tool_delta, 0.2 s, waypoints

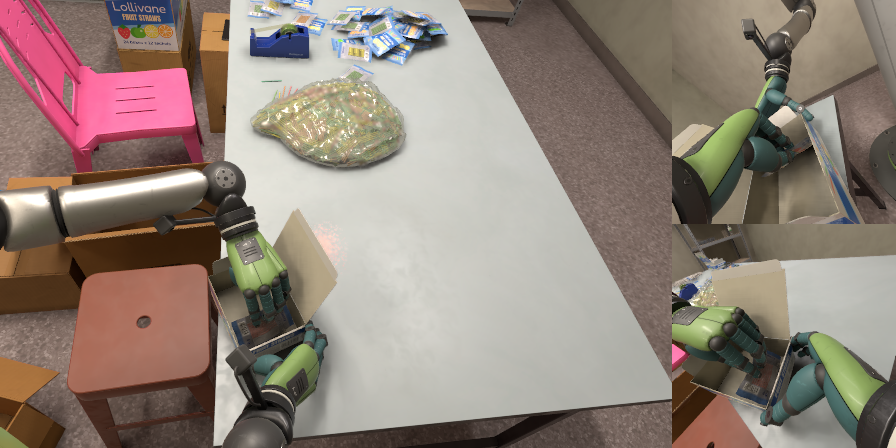R -16 691 282, -41 67 62, 87 6 49, 96, tips 16 -14 122, 21 110 121, 4 110 123, -12 106 122, -29 104 102. L -43 683 322, 20 92 -33, -44 39 81, 0, tips 15 -38 125, 22 -51 126, 4 -49 127, -13 -47 122, -27 -49 109. Camera 735, 10 79 61, 99 -12 0

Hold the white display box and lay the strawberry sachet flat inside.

R500500500500500500499t500503500i500495502m500499500r500500500 L500516509493500500500t500491497i500504498m501504498r500500500l500500500
